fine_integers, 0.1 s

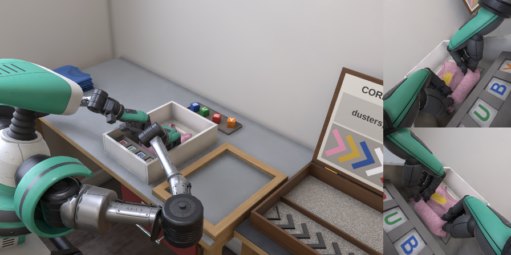R 542 -78 31, 15 17 -97, 88 42 21, 0, tips 12 42 125, 24 53 126, 4 48 126, -13 47 121, -28 49 109. L 534 11 33, 16 -17 -97, -90 38 -21, 0, tips 16 -37 123, 22 -50 126, 4 -47 125, -13 -47 122, -28 -49 109. Base. Camera -164 -936 873, 58 59 -56, 72 -69 2
54228,-7765,3096,16320,26177,3554,0,1242,4219,12451,2405,5284,12644,446,4800,12566,-1285,4660,12145,-2788,4901,10917,53447,1073,3299,-16906,25808,-3582,0,1571,-3706,12327,2204,-5046,12574,352,-4680,12529,-1297,-4688,12205,-2791,-4895,10939,0,0,0

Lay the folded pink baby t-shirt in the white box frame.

54696,-7736,3051,16318,26176,3566,0,1673,6266,11622,1989,3736,12051,473,4168,12204,-1284,4743,12145,-2783,4897,10917,54024,1106,3152,-16919,25801,-3584,57,2054,-7263,10436,1780,-2593,11321,542,-3552,11854,-1293,-4771,12199,-2785,-4892,10939,-11,-16,-2
